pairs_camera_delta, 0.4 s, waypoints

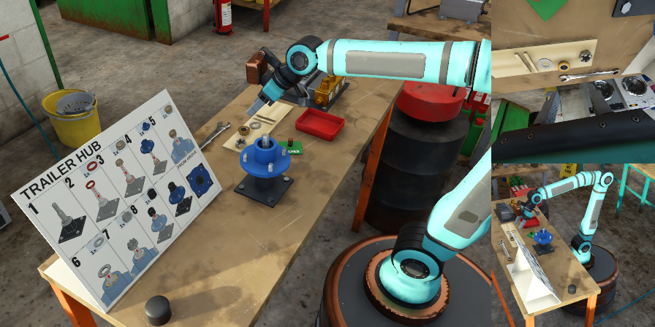R 27 -164 1191, -55 47 69, -37 60 -70, 53. Base. Camera 1644, -1 -76 -65

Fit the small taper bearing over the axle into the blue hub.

position x=-31 y=+39 z=+77 rotation rx=+0.5 ry=+4.3 rz=+4.2 | base forward=+0 left=+0 turn_left=+0.0
